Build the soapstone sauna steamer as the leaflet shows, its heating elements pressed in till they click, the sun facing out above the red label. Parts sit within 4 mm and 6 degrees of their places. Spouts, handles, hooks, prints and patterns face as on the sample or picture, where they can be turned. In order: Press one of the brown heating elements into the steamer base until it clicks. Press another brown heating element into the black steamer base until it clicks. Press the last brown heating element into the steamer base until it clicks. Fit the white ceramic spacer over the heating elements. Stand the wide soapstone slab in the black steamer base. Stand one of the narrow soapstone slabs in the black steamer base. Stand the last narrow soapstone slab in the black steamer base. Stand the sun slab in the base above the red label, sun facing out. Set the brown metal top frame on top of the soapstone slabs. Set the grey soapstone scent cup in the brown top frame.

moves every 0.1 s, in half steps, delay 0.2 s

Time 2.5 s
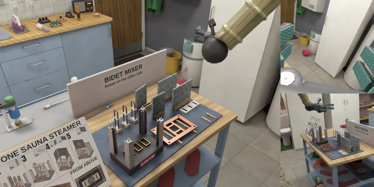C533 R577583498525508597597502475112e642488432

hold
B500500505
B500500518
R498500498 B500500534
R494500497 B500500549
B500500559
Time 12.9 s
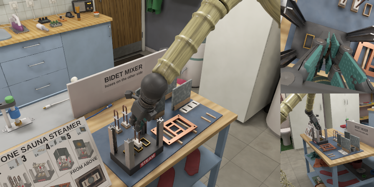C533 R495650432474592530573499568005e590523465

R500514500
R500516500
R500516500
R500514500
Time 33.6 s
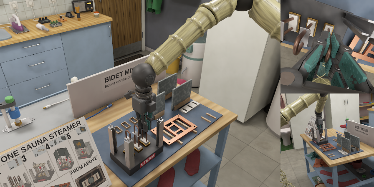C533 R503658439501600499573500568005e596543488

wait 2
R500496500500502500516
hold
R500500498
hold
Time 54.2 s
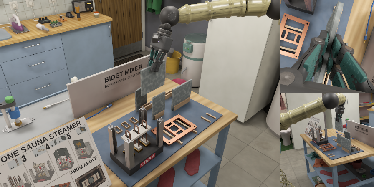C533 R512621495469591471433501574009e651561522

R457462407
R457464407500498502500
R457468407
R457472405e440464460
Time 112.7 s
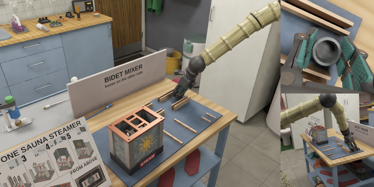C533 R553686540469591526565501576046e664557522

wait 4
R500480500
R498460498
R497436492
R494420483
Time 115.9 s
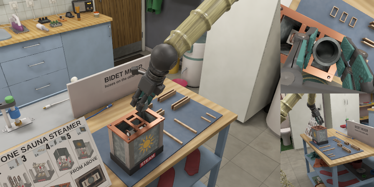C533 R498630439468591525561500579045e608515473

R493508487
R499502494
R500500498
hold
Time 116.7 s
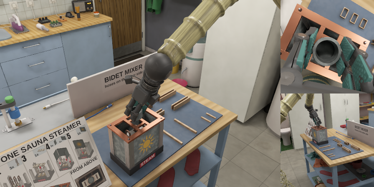C533 R494634432467591524560501580045e601517469

hold
R502498500
hold
hold
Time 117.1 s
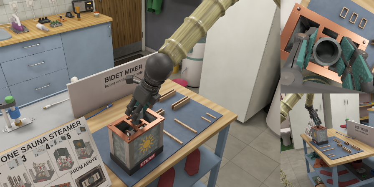C533 R495634432467591524560501580045e602517469

R496512500498498498500
R494522501
R496524502
R500518500
R502516500
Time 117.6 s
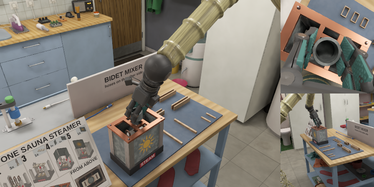C533 R494637432468592523560501580045e600518470

R500514500
R500510500
hold
hold
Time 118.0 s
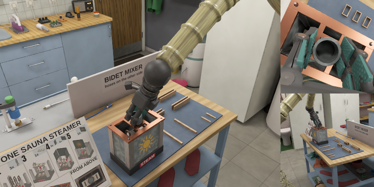C533 R494641432468592523560501580045e598520470

R500500500500500500521
hold
hold
hold
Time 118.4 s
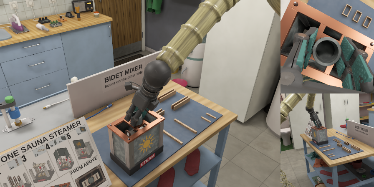C533 R494641432468592523560501580046e598520470

hold
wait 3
R498498498
hold
hold
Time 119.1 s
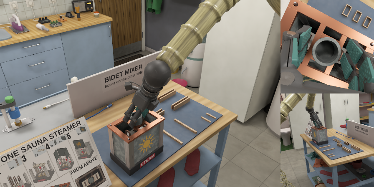C533 R494641432468592523560501580067e598520470

hold
R500486498
R500468498
R502446500
R508432503
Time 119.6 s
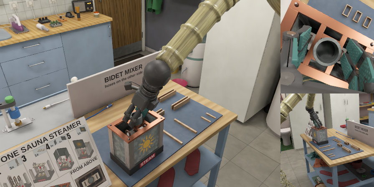C533 R494640432468592523560501580067e599520469

R525426509
R546430519
R566442527
R577460530
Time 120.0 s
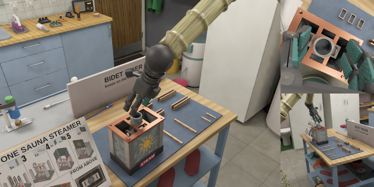C533 R496626433467592523560501580067e607514471

R573474530
R564480525
R546484519
R531490513
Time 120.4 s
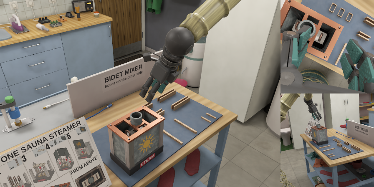C533 R512616439467592523559501580067e625508477

R516494506
R504500500
hold
hold
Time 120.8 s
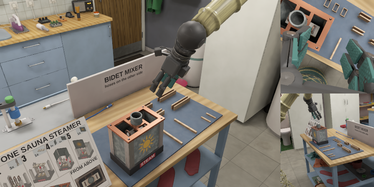C533 R520613442467592523559501580067e633507480

hold
hold
hold
hold
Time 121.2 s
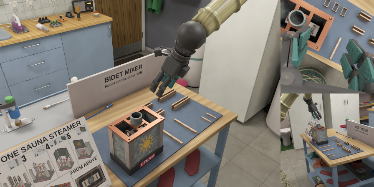C533 R520613442467592523560501580067e633507480

hold
hold
hold
hold
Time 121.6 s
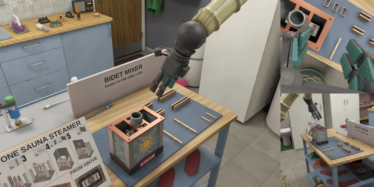C533 R520613442467592523560501580067e633507480

hold
hold
hold
hold
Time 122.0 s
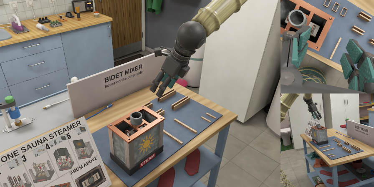C533 R520613442467592523560501580067e633507480

done
